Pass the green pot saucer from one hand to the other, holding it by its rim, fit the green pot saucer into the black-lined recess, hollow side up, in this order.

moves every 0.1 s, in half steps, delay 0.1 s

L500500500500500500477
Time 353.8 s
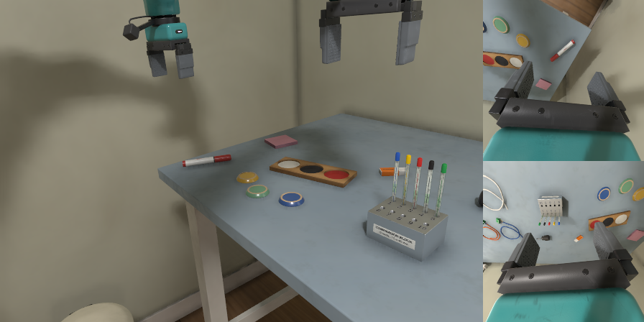C522 R540516373500600500427500568094 L456527456500600500428500569094

L505504496500502500500
L515510488500506500500
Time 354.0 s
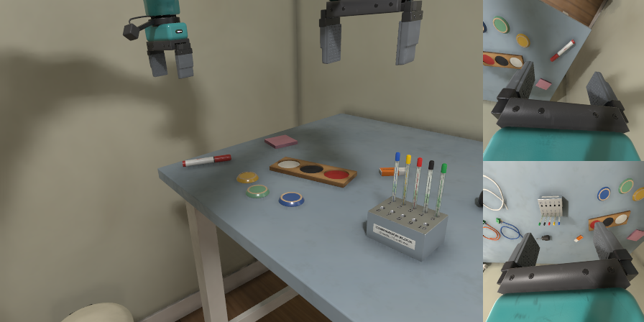C522 R540516373500600500427500568094 L457527456500600500428500569082

L533524473500510500500
L553538460500514500500
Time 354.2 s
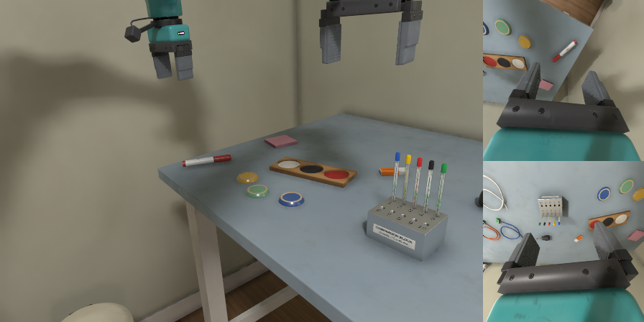C522 R540516373500600500427500568094 L460530453500600500431500572071

L565548451500516500500
L571556445500518500500
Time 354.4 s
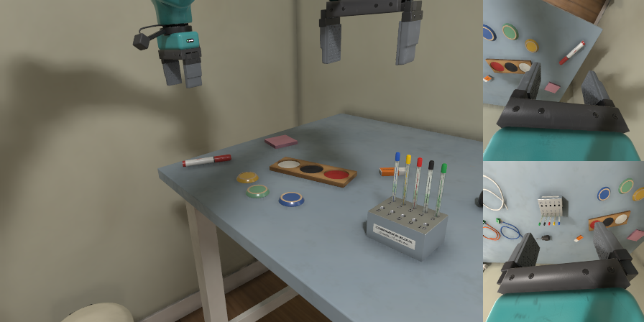C522 R540516373500600500427500568094 L467535448500600500435500576071

L572562443500518500500
L568566446500518500500
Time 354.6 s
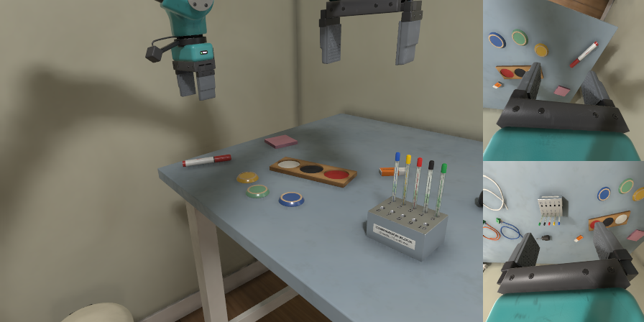C522 R540516373500600500427500568094 L474541441499600500440499580071

L567570447500518500500
L564570450498518499500
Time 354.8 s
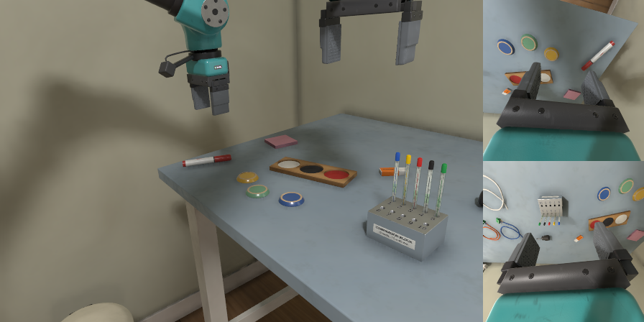C522 R540516373500600500427500568094 L482549435499600500446499584071

L560574452499518497500
L560580452501518498500
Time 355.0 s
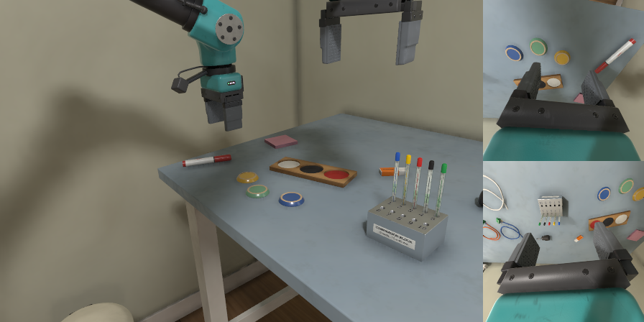C522 R540516373500600500427500568094 L488557430500600500452500588071

L554582458500516500500
L545586464500516500500
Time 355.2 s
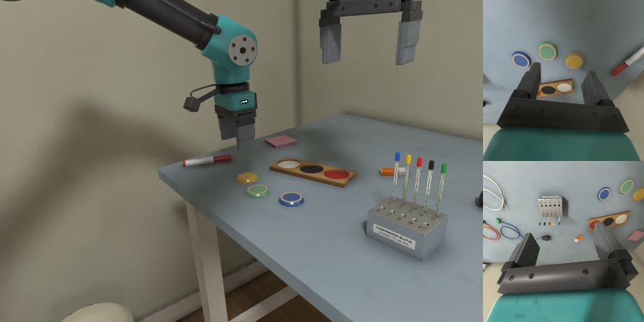C522 R540516373500600500427500568094 L494566425499600500458500591071

L532578475501518498500
L519566484500518500500
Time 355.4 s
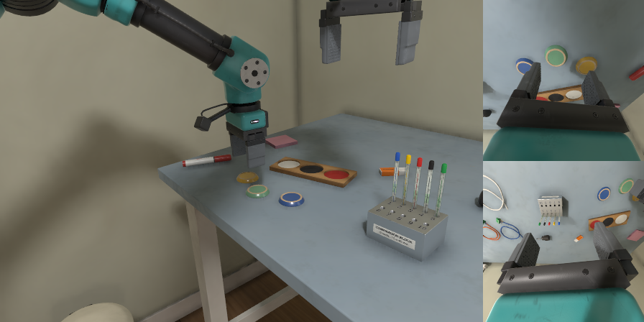C522 R540516373500600500427500568094 L498575422500600500464500593071

L508542495500514500500
L504522498
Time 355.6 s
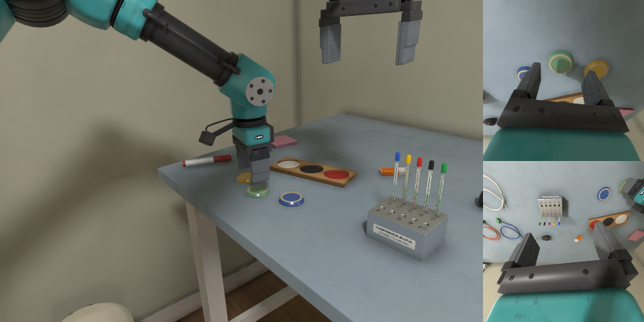C522 R540516373500600500427500568094 L499580421499600500470500595071

L500506500498504499500
hold
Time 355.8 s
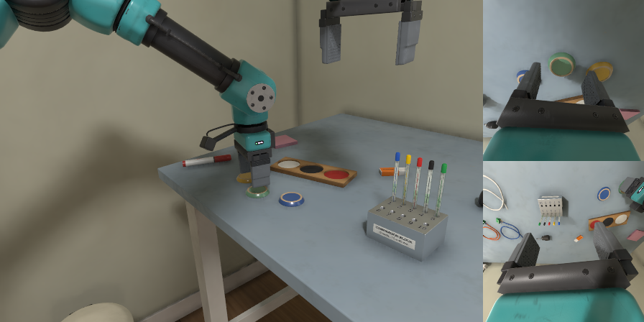C522 R540516373500600500427500568094 L499581421500600500471500596071

hold
hold
